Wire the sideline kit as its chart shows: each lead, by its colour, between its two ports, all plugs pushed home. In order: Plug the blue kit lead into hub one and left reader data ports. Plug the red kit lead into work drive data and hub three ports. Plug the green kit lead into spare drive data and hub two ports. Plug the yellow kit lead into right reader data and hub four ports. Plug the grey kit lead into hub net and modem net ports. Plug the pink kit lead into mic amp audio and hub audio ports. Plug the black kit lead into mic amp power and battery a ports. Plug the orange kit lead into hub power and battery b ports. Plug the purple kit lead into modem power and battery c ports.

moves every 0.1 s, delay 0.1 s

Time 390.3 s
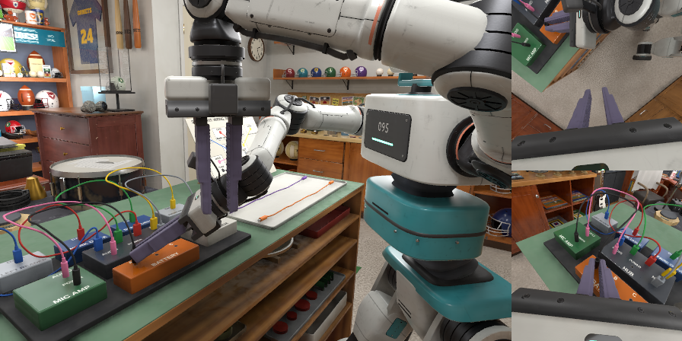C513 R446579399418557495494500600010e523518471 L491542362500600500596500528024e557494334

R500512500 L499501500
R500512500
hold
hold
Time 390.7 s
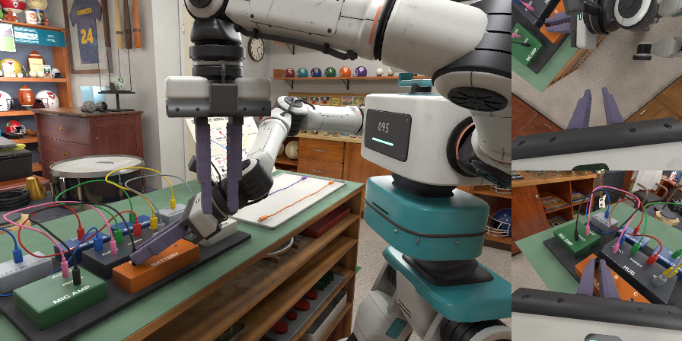C513 R446580399418556495494500600010e523519470 L491542362500600500596500528024e557494333

hold
R500505501 L500501503499501499492
R500501501500500498514 L501501507498502499500
R500500500 L503500510497502499500
R501498500 L504499511496502499500
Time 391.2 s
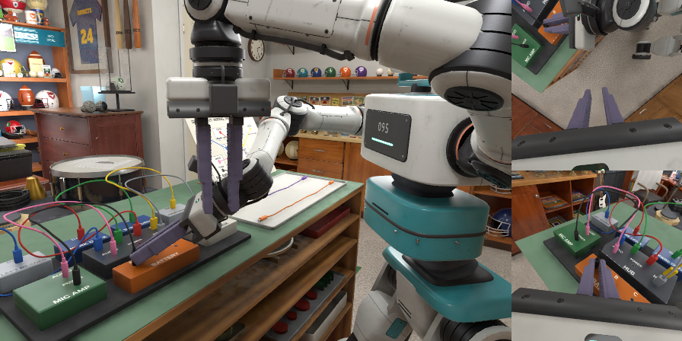C513 R446580399418557495494500600010e523518471 L491542363501600498596500527024e557493334

R508492500 L504499511495502499500
R515483501 L504500511495502499500
R519472502 L505500511496501499500
R521464504500499499500 L504500511496501499500
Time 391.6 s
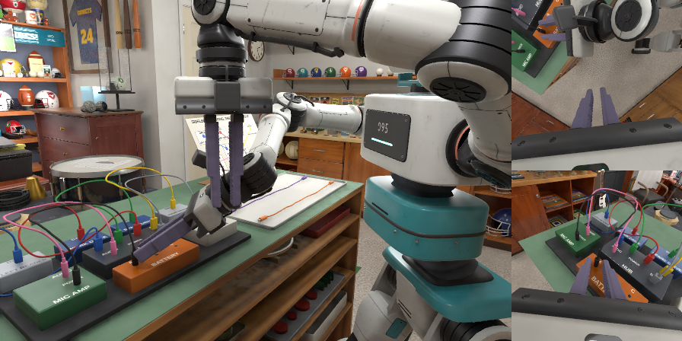C513 R450575399418558495494500600024e522512473 L493542369502600491597500524016e554491338

R520462512501496495500 L504500511496502499500
R517464524501492491500 L504501511496502499500
R514473538502487487500 L504500512496502499500e498491510
R514482548503483483492 L504500512496502499500e499489512
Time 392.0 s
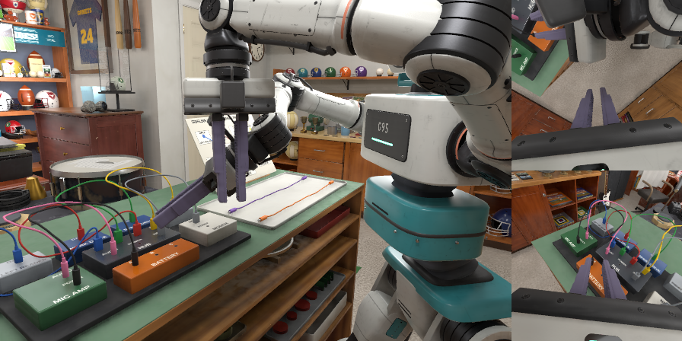C513 R458561405423563490487500599024e521502484 L494542373503599485598500522016e553490341

R514486553505481481500 L504499512496502499500e498491512
R513486553506481482500 L504500511496502499500
R513487553507481482500 L504500511496502499500
R514488553509481482500 L504500511496502499500e497493512
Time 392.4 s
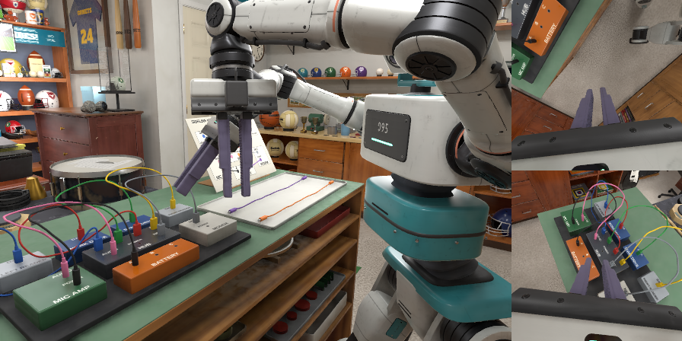C513 R464553430448582477459499591016e521497520 L496542379504597478598500519016e551485347

R514487553510481483500 L504500511496502500500e499489514
R514487553510481484500 L504500511496502500500e499490514
R514487554512481484500 L504500511496502499500e497493514
R514487553513481485500 L504501511496501499500
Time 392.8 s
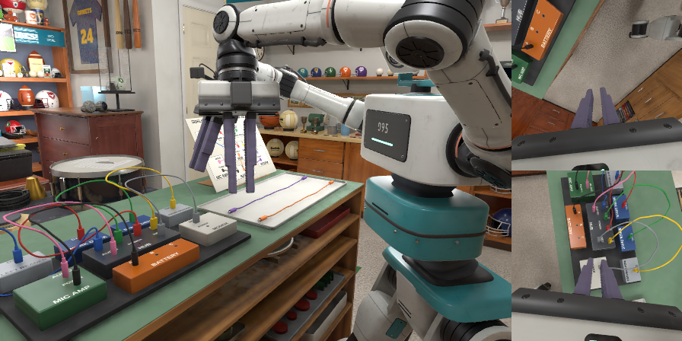C513 R469548450472594478437499578016e524497529 L498542383504596473599500516016e551482352

R513489547512483488500 L504501510496501500500
R510491538510487491500 L504500508497501500500e500494511
R506495523507492494500 Le501494508
L500499501
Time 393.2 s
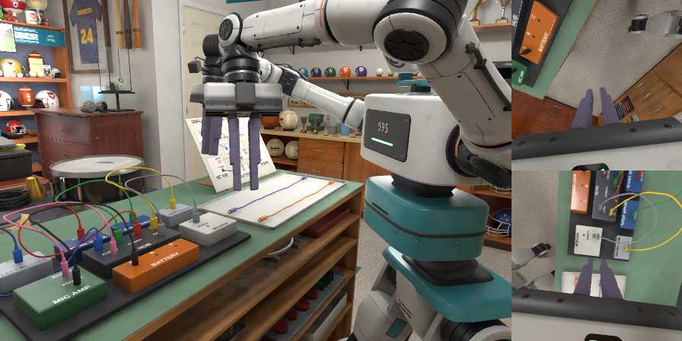C513 R473543470493599490420500560016e525496531 L499542387504594467599500514016e550480357

hold
hold
hold
hold
B500500497
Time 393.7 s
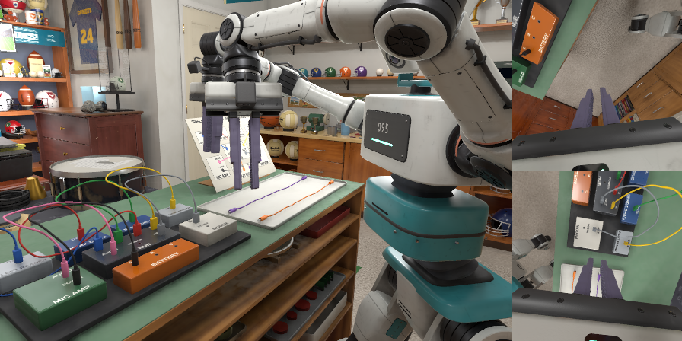C513 R474542472495600493418500558016e525496531 L499542388504594467599500514016e550479357

B500500488
B499500476
R500500502 L500500502499501500500 B499500464
L500500502 B499500453
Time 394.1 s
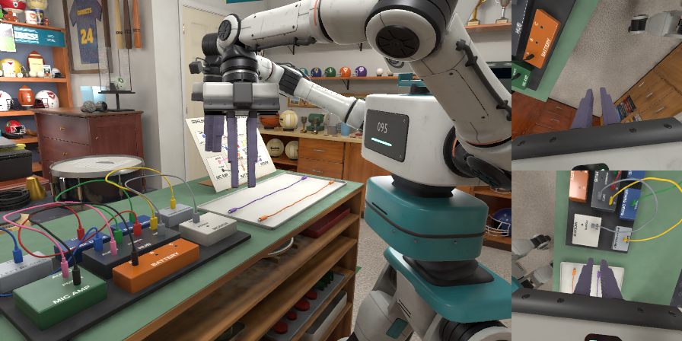C513 R475542476495600494421500561016e528496534 L497542391503594467599500511016e547479360

B499500444
R500500501 B499500436
B499500429
L500500501 B498500425
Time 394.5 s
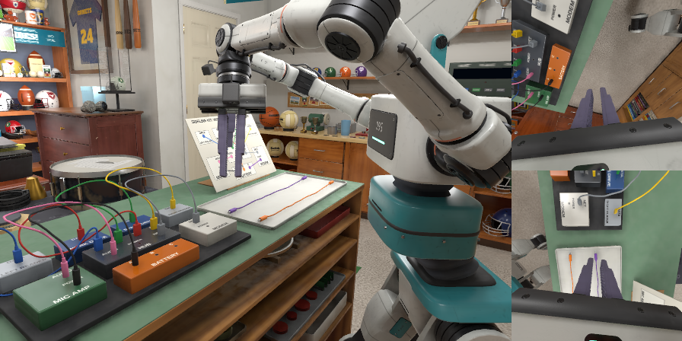C513 R482542499494600494432500573016e544496546 L490542411497594466600500493016e534479372

R500500500500501500500 B498500424
R501500500 B498500424
B499500426
B499500431
